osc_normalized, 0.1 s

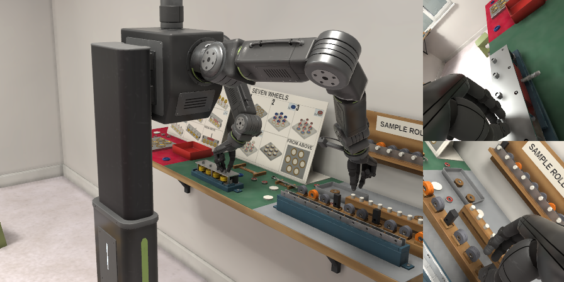R 401 -380 151, 0 0 -100, 96 29 0, 16, tips 12 25 104, 20 54 105, 5 54 106, -8 33 55, -18 33 50. L 345 130 70, 0 0 -100, 31 -95 0, 6, tips 16 -28 104, 20 -46 105, 6 -47 106, -8 -36 47, -18 -35 43. Base. Camera -706 -1219 640, 57 78 -27, 81 -59 1

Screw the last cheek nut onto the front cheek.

[-0.002, -0.001, 0.000, 0.000, 0.000, 0.000, 0.59, 0.000, 0.000, 0.000, 0.000, 0.000, 0.000, 0.000, 0.000, 0.000, 0.000, 0.000, 0.000, 0.000, 0.000, 0.000, 0.001, 0.001, 0.015, -0.002, -0.006, 0.312, 0.59, -0.004, 0.017, 0.000, 0.001, -0.028, -0.002, 0.000, -0.020, -0.003, 0.001, -0.004, 0.008, -0.002, 0.000, 0.010, 0.000, 0.000, 0.000]
